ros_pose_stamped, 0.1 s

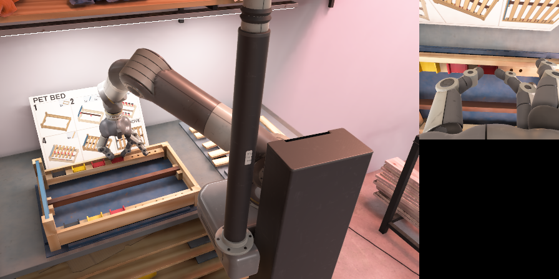R 623 334 89, 11 2 -99, 10 -100 -1, 23, tips 0 -24 175, 30 103 172, 0 23 177, -30 103 172. Base. Camera -590 444 919, 78 -32 -54, -36 -93 3
pose: {position: {x: 0.6229, y: 0.3340, z: 0.0895}, orientation: {x: -0.997, y: -0.049, z: -0.058, w: 0.010}}
gripper: {position: 0.0233}
thumb: {thumb_x: 0.0000, thumb_y: -0.0241, thumb_z: 0.1752}
index: {index_x: 0.0303, index_y: 0.1035, index_z: 0.1719}
middle: {middle_x: 0.0000, middle_y: 0.0225, middle_z: 0.1774}
ring: {ring_x: -0.0303, ring_y: 0.1033, ring_z: 0.1719}
base: {forward: 0.0000, left: 0.0000, turn_left: 0.000}

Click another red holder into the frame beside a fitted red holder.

pose: {position: {x: 0.6230, y: 0.3319, z: 0.1083}, orientation: {x: -0.997, y: -0.048, z: -0.059, w: 0.008}}
gripper: {position: 0.0333}
thumb: {thumb_x: 0.0000, thumb_y: -0.0301, thumb_z: 0.1762}
index: {index_x: 0.0303, index_y: 0.1195, index_z: 0.1609}
middle: {middle_x: 0.0000, middle_y: 0.0275, middle_z: 0.1784}
ring: {ring_x: -0.0303, ring_y: 0.1233, ring_z: 0.1589}
base: {forward: 0.0001, left: 0.0000, turn_left: 0.000}
